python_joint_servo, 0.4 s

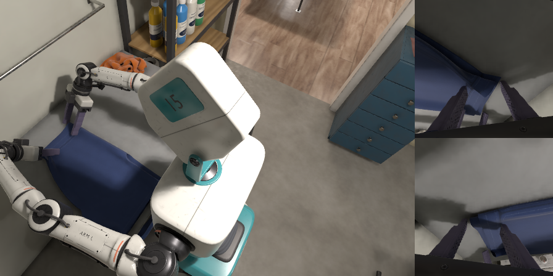R joints 85 4 -98 15 -50 72 -62, 685 -65 196, 11 54 -83, -92 37 12, 71. L joints 82 9 -81 25 -69 72 -56, 680 69 196, 11 -55 -83, 92 38 -12, 71. Torso joints 337. Base. Camera -27 325 1201, 17 -53 -83, -88 -46 12
right.servo_j([1.488, 0.066, -1.712, 0.257, -0.881, 1.258, -1.089])
right.gripper.move(0.071)
left.servo_j([1.435, 0.160, -1.414, 0.434, -1.200, 1.258, -0.984])
left.gripper.move(0.071)
torso.move(0.337)
base.move(0.000, 0.000, 0.000)

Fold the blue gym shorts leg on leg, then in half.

right.servo_j([1.438, 0.059, -1.441, 0.243, -1.155, 1.277, -1.085])
left.servo_j([1.421, 0.147, -1.414, 0.407, -1.200, 1.249, -1.004])
torso.move(0.344)
